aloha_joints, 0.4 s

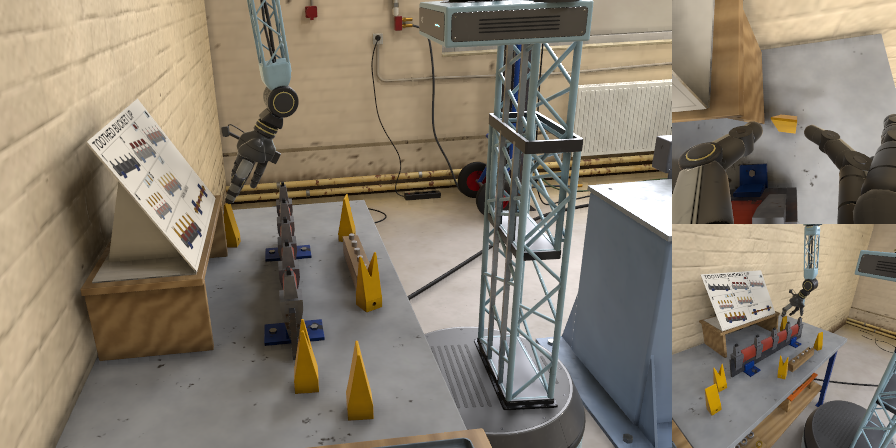R joints 1 69 -5 116 -17 -37 109, 683 -21 152, 51 9 -86, -4 -99 -12, 57, tips 0 -41 176, 30 125 157, 0 38 178, -30 125 157. Torso joints 830. Camera 425 1503 660, -1 -93 -37, -100 2 -4
[0.010, 1.201, -0.084, 2.030, -0.294, -0.650, 1.908, 0.37, 0.000, -0.041, 0.176, 0.030, 0.125, 0.157, 0.000, 0.038, 0.178, -0.030, 0.125, 0.157, 0.830]

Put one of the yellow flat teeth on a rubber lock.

[0.003, 1.268, -0.088, 1.964, -0.290, -0.652, 1.917, 0.37, 0.000, -0.041, 0.176, 0.030, 0.125, 0.157, 0.000, 0.039, 0.179, -0.030, 0.125, 0.156, 0.831]
